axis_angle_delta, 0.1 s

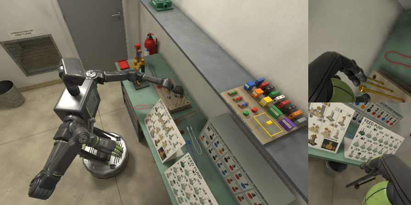R 305 -315 1205, -1 0 -100, 100 1 -1, 96, tips 15 -12 123, 21 106 124, 4 106 125, -13 107 122, -28 104 102. L 738 258 1033, 11 24 -96, -99 -1 -12, 21, tips 15 -29 124, 24 -64 125, 6 -65 125, -10 -40 66, -21 -39 59. Base. Camera 533 -643 2114, 0 60 -80, 100 6 4

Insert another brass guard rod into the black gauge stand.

right position: 0.0 0.0 0.0; rotation: -0.78 -0.62 -0.10 0.1; thumb: 0.0 0.0 0.0
left position: 0.0 0.0 0.0; gripper: 1.1; thumb: 0.0 -0.5 0.0; index: 0.0 0.5 0.0; middle: 0.0 0.5 0.0; ring: 0.0 0.0 0.0; little: 0.1 0.0 0.0
base: 0.0 0.0 0.0
